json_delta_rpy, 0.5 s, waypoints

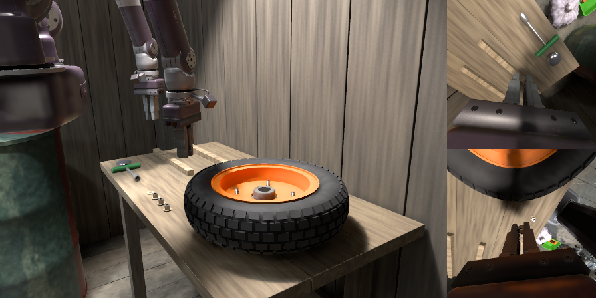R 364 83 150, 0 2 -100, -76 -65 -1, 12. L 359 452 187, 0 0 -100, -67 74 0, 13. Base. Camera 142 -721 380, 36 89 -27, 92 -39 -4

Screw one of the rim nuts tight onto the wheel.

{"right": {"position": {"x": 58.8, "y": -119.7, "z": 8.3}, "rotation": {"roll": -0.6, "pitch": 0.2, "yaw": 44.1}, "grip": 0.08}, "left": {"position": {"x": -0.1, "y": 0.0, "z": 0.1}, "rotation": {"roll": 0.1, "pitch": 0.0, "yaw": 0.0}}, "base": {"forward": 0.0, "left": 0.1, "turn_left": 0.0}}
